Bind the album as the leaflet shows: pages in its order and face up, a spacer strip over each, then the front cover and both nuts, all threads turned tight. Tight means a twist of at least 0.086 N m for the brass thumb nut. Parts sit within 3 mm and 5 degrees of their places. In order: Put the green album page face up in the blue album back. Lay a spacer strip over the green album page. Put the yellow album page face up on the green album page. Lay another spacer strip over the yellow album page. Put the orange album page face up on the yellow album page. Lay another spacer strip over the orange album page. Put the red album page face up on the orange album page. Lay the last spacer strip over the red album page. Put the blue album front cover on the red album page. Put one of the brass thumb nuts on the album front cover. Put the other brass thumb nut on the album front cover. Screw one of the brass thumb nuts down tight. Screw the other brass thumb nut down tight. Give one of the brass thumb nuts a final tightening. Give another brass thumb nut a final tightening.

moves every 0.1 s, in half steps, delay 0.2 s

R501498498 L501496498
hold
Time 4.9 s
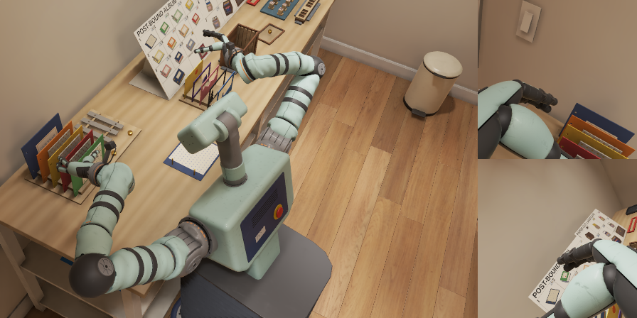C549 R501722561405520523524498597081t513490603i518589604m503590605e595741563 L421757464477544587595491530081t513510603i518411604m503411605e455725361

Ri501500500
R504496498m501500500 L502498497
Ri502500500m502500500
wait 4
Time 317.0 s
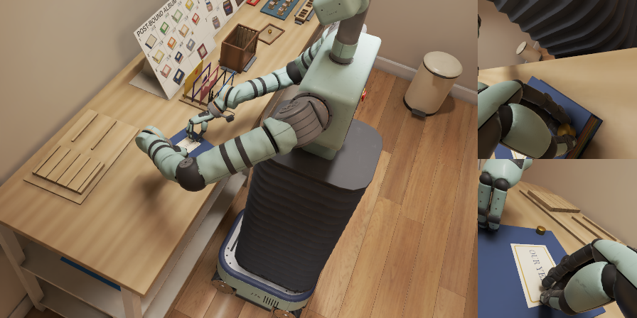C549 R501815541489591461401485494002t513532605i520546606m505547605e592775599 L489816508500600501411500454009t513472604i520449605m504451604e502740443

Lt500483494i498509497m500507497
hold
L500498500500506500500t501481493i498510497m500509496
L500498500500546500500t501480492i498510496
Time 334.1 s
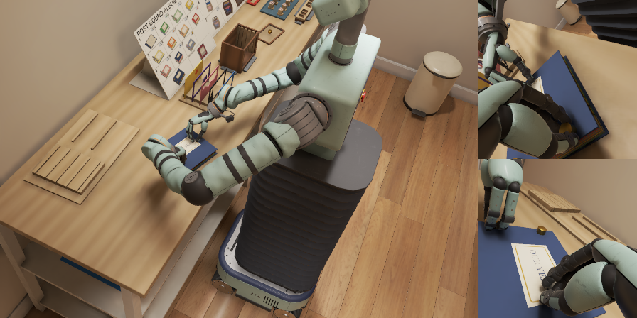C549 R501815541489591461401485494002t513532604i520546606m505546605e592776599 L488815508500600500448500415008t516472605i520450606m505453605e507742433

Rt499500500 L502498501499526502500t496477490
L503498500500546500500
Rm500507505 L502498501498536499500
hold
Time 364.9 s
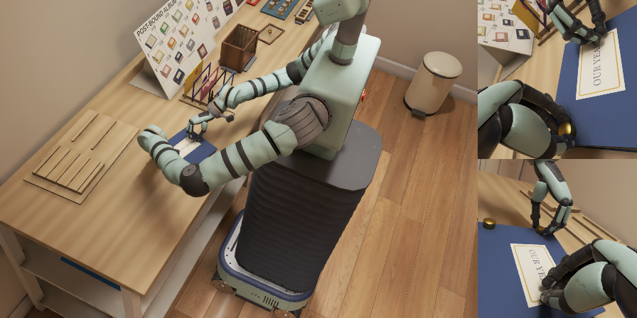C549 R501815541489591461401485494002t513532604i520546606m505547605e592776599 L472815522500600500497500400009t512472604i520449605m505452605e505745442

Rm500508505 L503498502498576499500
L504498501500548500500t498479491i498512496m500505497
Rt499500500
Lt496478491i497513495m500502499
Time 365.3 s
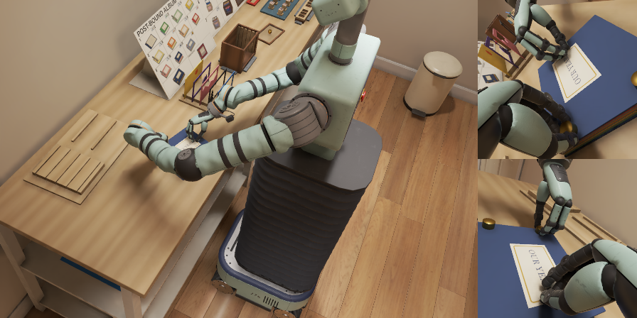C549 R501815541489591461401485494001t513532604i520546606m505546605e592776599 L471816523500600500446500416007t516472604i520448605m505455603e500743455

hold
L502498501500500500500
Rm500509505
hold
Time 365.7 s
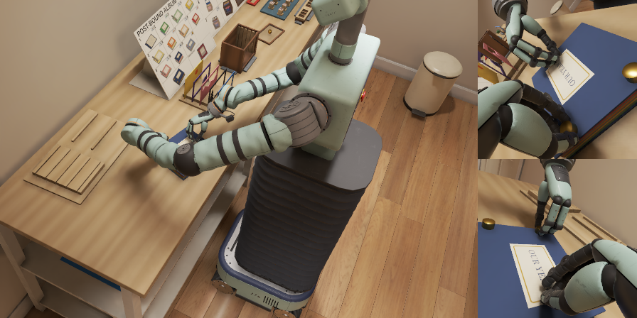C549 R501815541489591461401485494001t513532604i520546606m505546605e592776599 L472815523500600501440501420007t516471604i520448605m505456603e500742456

Lt495479491i499514495
L502498501500500500500
hold
hold
hold
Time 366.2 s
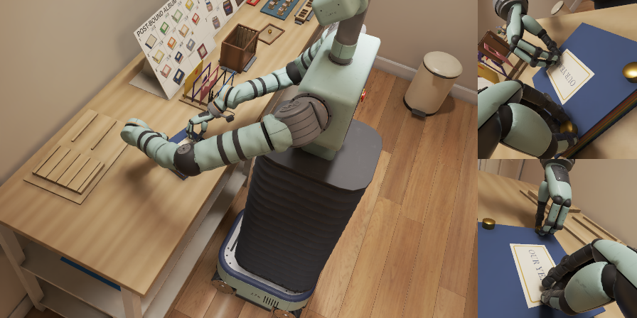C549 R501815541489591461401485494001t513532604i520546606m506547605e592776599 L471816523500600502440502420007t515471604i520448605m505455604e500743457

Lt497480492m500502499
Lt497490497i499507498m500501500
Lt500501500i499500500m500499500
Rm499509506 Li500499500
Lt500501500i500498500m500498500
L500498500t500501500i500498500m500498500
R503518502m500510505 Lt500502500i500496500m500497500
Lt498506499i500493499m500490500
Lt498505500i500493500m501488501
R503518502 Lt498503500i500497500m501491501
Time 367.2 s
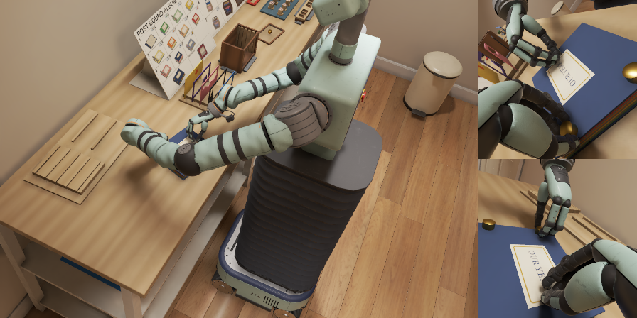C549 R501815541489591461401485494001t512532604i520546606m505546606e592776599 L471815523500600502440501420013t516475605i520445605m505452604e500742457

Rm500510504 Li500502500m501497501
Lt499500500
Li500503500m500501500
hold
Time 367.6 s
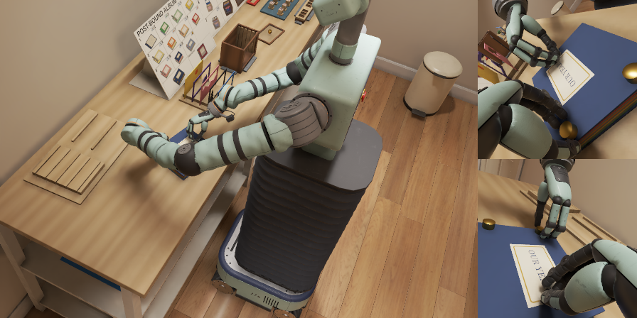C549 R501815541489591461401485494002t512532604i520546606m505547606e592776599 L472815523500600502440501420026t514479605i520440605m506441605e500742457

hold
hold
L505476496497494500500t500503500i500497500m500498500
L514456488494486501500
L530462468496464499500m500498500
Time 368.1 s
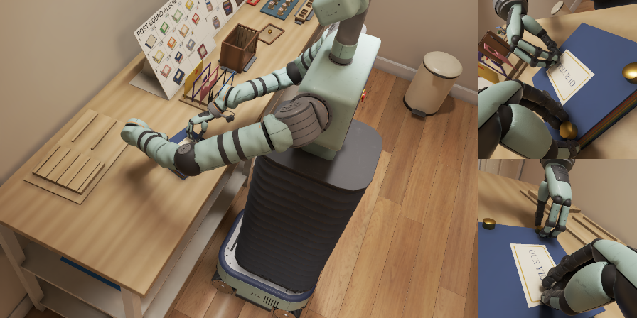C549 R501815541489591461401485494002t512532604i520546606m505547605e592776599 L472813522500600501442500419025t513479605i520442605m506442605e499741455

L542476452498444499500
L545486451500440500500
L541494456501446498500
L533496467501458498500
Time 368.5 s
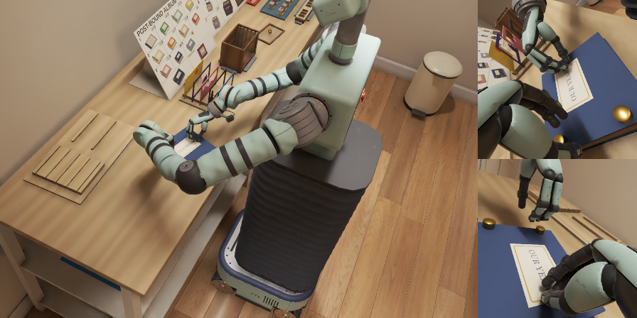C549 R501815541489591461401485494002t512532604i520546606m505547605e592776599 L479808514499600498469498405029t513482605i520440605m506440605e502738439

L521498479501470498500
L510498490501484498500
Rm500508505
hold
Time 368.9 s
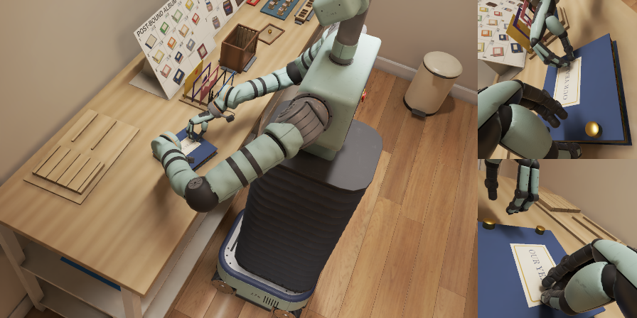C549 R501815541489591461401485494002t512532604i520546606m505547605e592776599 L485807508500600499497499400029t513482605i520440605m506440605e509736424

L500500503498500499500
hold
hold
hold
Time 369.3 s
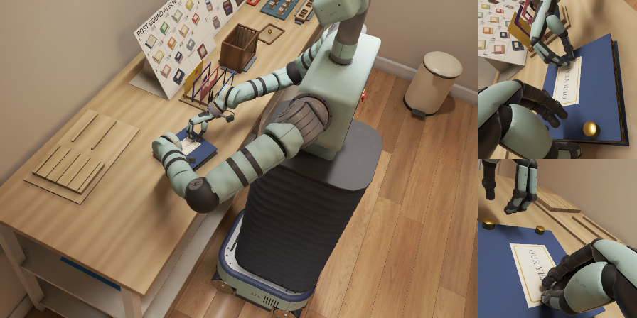C549 R501815541489591461401485494002t512532604i520546606m505547605e592776599 L485807507501600498498498400029t513482605i520440605m506440605e509736424

Le512520497
Le524538495
Le527544498
Le527544501
hold
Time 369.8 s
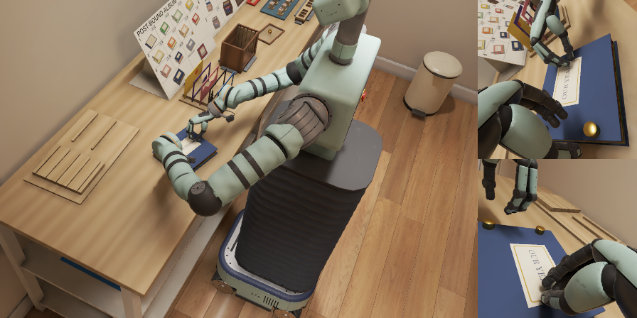C549 R501815541489591461401485494002t512532604i520546606m505547605e592776599 L485807508501600498498498400029t513482605i520440605m506440605e512740423

hold
hold
L514512501502500501500t500499500
L527526501503500502500t500498500i500502500m500502500
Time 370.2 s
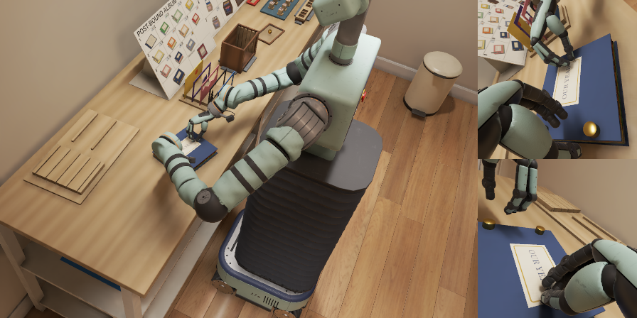C549 R501815541489591461401485494002t512532604i520546606m505547605e592776599 L485807508501600498498498400029t513482605i520440605m506440605e515746423

L520532503t500495499
Rm500509504 L506530502t500498500
L502518501t500496500i500501500m500501500
Lt500501500
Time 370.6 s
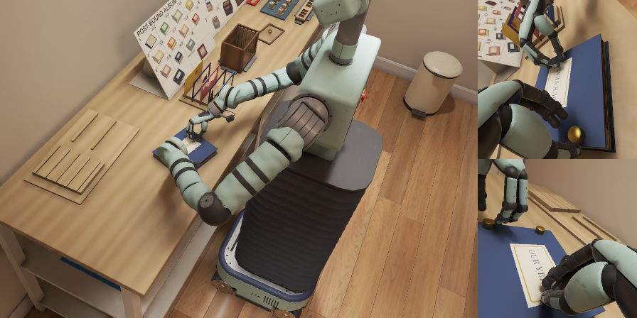C549 R501815541489591461401485494002t512532604i520546606m505547605e592776599 L489812508500600500498500400026t513480604i520441605m506441605e518749423

hold
hold
Rt500499500m500508505 L497498500t499500500i500501500
L497500500501500498500t500498500i500502500m500502500
Lt500496500i500504500m500505500
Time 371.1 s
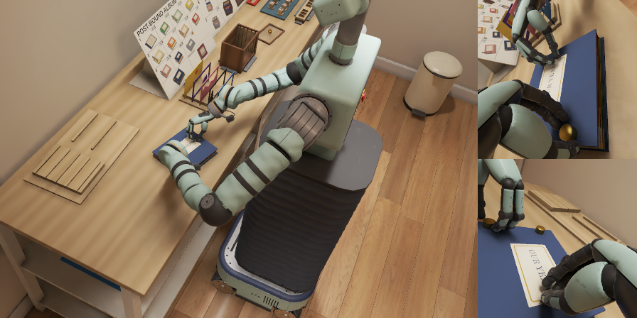C549 R501815541489591461401485494002t512533604i520546606m505547605e592776599 L489815508500600500498500400025t513479604i520442605m506442605e518750423

Lt500496500i500505500
Rm500508505 Lt500496500i500505500m500505500
Lt500497500i500505500m500505500
Lt500497500i500505500m500505500
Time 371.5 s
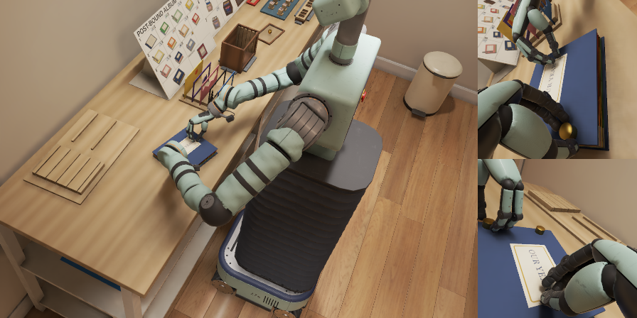C549 R501815541489591461401485494002t512532604i520546606m505547605e592776599 L489815507500600500498500400018t513476604i520445605m506446605e519750423

Lt500501500i499500500m500505500
Lt500496499i499503499m500502499
Lt501487496i498507497m499505497
Lt502480493i498510496m499508495
Rm500508504 Lt502485495i499508497m499506497
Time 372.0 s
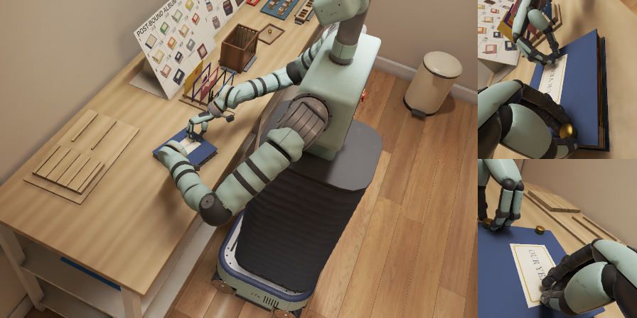C549 R501815541489591461401485494002t512532604i520546606m505547605e592776599 L489815508500600500498500400012t513474604i520449605m506451605e519750423

Lt502485495i499509497
L500498503500506500500
L500498503500534500500
L499498502498566499500
L499498502498580499500
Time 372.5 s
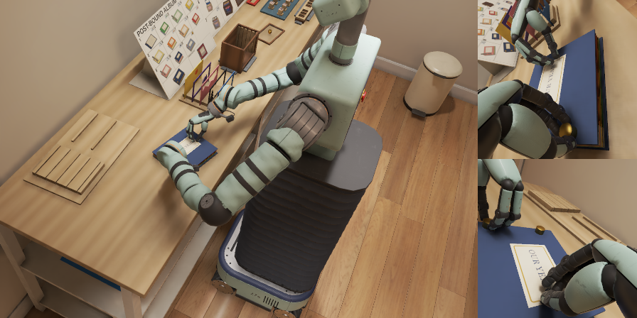C549 R501815541489591461401485494002t512532604i520546606m505547605e592776599 L489815507500600500486500401010t513473604i520449605m505452604e517749425

L500496503500574500500m500506498
L502496501500546500500t498484494i498511496
Rt500501500 Lt497483494i498512496m501505498
Rm500508505 Lt497482493m501505497
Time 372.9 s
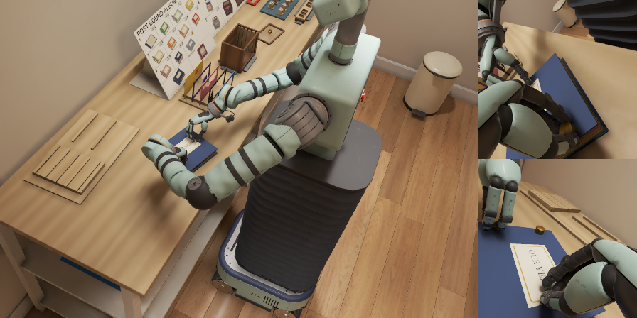C549 R501815541489591461401485494002t512532604i520546606m505547605e592776599 L489815508500600500442501418009t516472604i520448605m504453604e509746432

Lt497480492i498513495m500506496
L503496500500506500500t498479492i497515495m500507497
L503496500500528500500
L503496500499546502500
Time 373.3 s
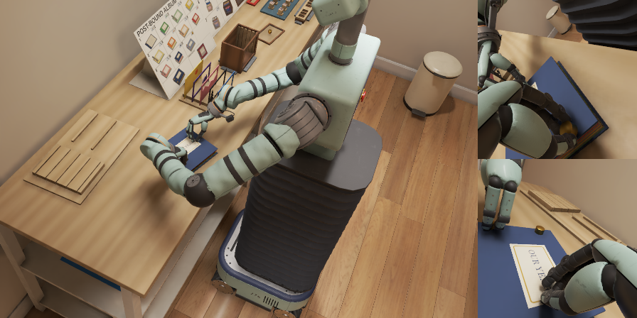C549 R501815541489591461401485494001t513532604i520546606m505546605e592776599 L489815508501600500439501421008t514471604i521448605m505454604e508745434

L501496498497534500500t503480492i497517494
L501498498t505482493i497519493m499505498
Lt508483493i498516494m499507496
hold
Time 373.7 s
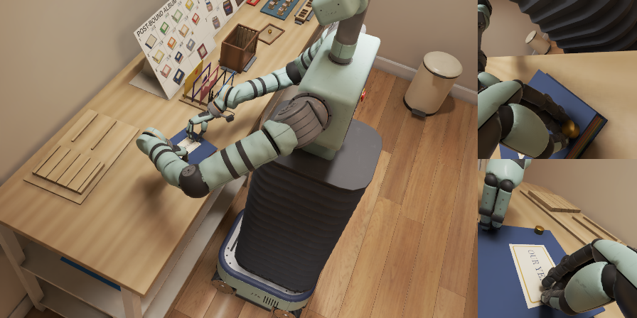C549 R501815541489591461401485494001t513532604i520546606m506546605e592776599 L489815508501600500422500437000t507466602i520449606m505457603e504744440

L499498494500500500500
hold
Rm499509504 L500498500
hold
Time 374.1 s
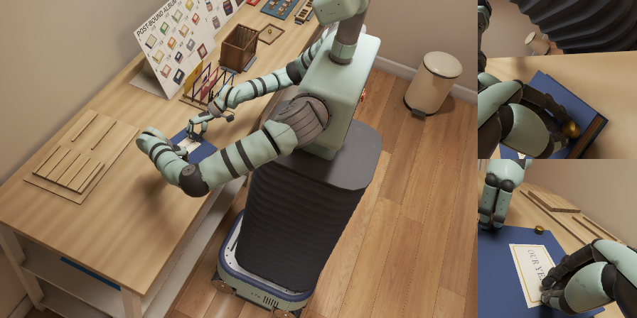C549 R501815541489591461401485494001t513532604i520546606m506547605e592776599 L489815508501600500422501437000t507466602i522449606m505458603e504744440

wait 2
L501498496t507484493i496515495m499507497
Lt507488495i497511496m500504498
Lt506501500i499501499m500494501
Rm500508505 Lt505515502i499492499m501486501
Lt506518502i499490499m500484501
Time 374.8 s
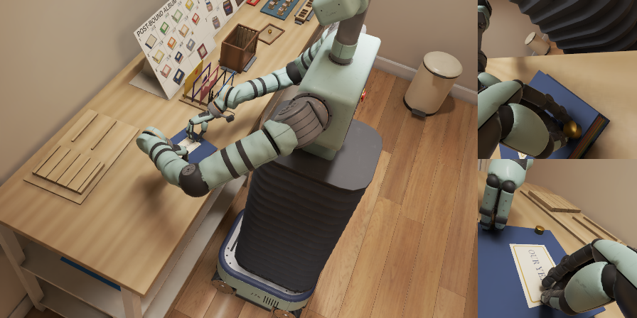C549 R501815541489591461401485494002t513532604i520546606m505547605e592776599 L489815509501600500422501437000t507464602i521450606m504457604e504744441

Lt506518502i499490499
Lt503510501i499494500
Lt500503500i499498500
Lt499499500i500501500
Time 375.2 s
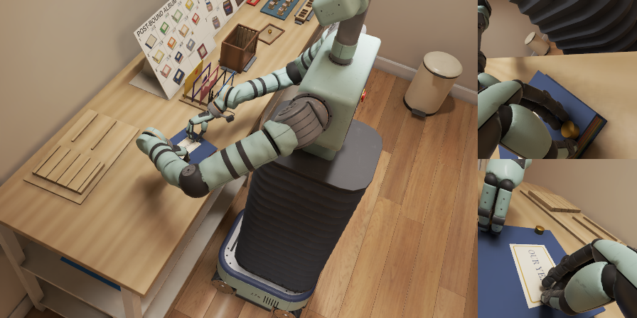C549 R501815541489591461401485494001t513532604i520546606m505547605e592776599 L489815508501600500422501437026t513480604i520441605m505442605e504744440

hold
hold
L502498494i500499500m500499500
L504498491499496502500t500495500i500501500m500502500
L503498492499468502500t500498500m500501500
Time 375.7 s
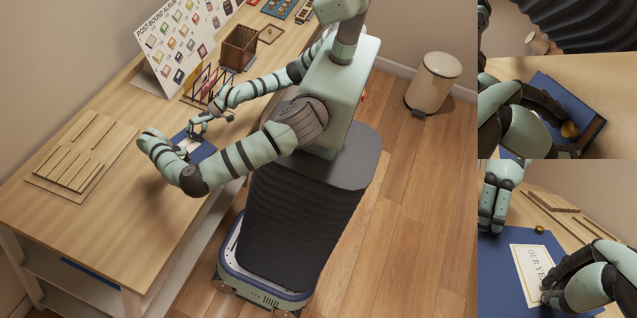C549 R501815541489591461401485494002t513532604i520546606m505547605e592776599 L489815508501600500422500437030t513482604i520440605m505440605e504744440

L502498497500438500500t500496500m500502500
L500498500502426501500t501488497i499506499m500506498
L499498502502424501500t500499500i500499500m501500500
L500498503500424500500t501493498i499504499m500504499
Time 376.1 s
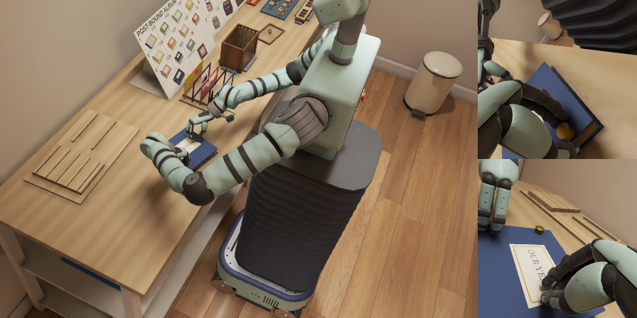C549 R501815541489591461401485494001t513532604i520546606m505547605e592776599 L489815506500600499440499420026t513479604i520441605m505441605e508745433

L500498503500430500500t500506502i500499501m500499502
L500496503503458500500t500499500i500501500m500501500
L499496502502486501500t499505501i501499501m500499501
Lm500499500
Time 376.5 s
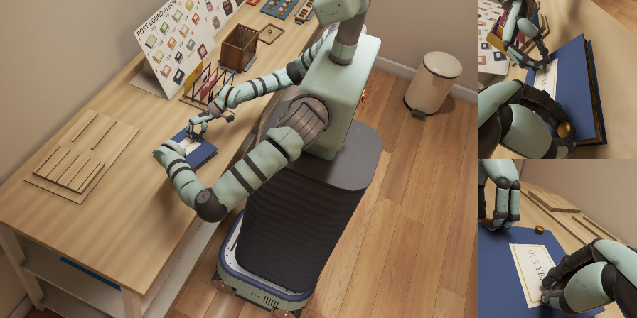C549 R501815541489591461401485494002t513532604i520546606m505547605e592776599 L489815507500600499492499400017t513474603i519443604m505444604e516748423

L499500502500500500500
hold
L499500504
L501500506t500498500i500503500m500502500
